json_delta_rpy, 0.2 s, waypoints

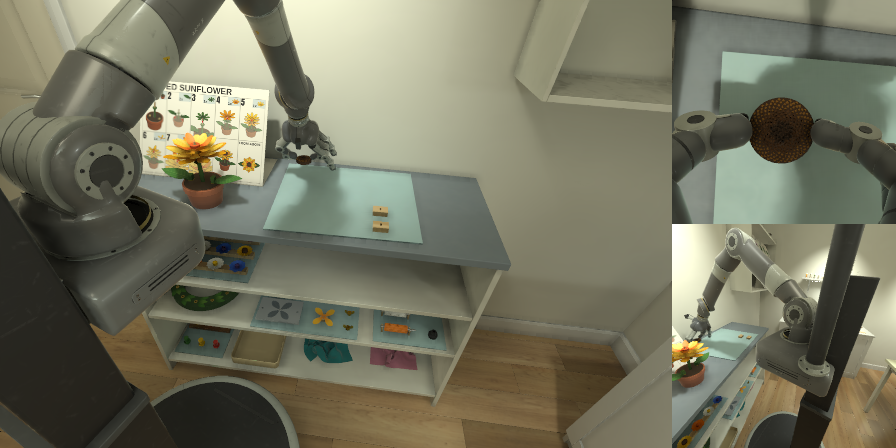R 754 72 69, 40 13 -91, 38 -92 4, 42, tips 0 -36 159, 30 96 175, 0 30 160, -30 96 175. Base. Camera -149 -453 608, 72 31 -62, 44 -90 5

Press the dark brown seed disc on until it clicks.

{"arm": {"position": {"x": 0.0, "y": 0.0, "z": 4.0}, "rotation": {"roll": 0.0, "pitch": 0.0, "yaw": -0.5}, "grip": 0.18, "thumb": {"thumb_x": 0.0, "thumb_y": 8.4, "thumb_z": -2.8}, "index": {"index_x": 0.0, "index_y": -1.4, "index_z": 0.6}, "middle": {"middle_x": 0.0, "middle_y": -13.3, "middle_z": -5.7}, "ring": {"ring_x": 0.0, "ring_y": -1.5, "ring_z": 0.9}}}
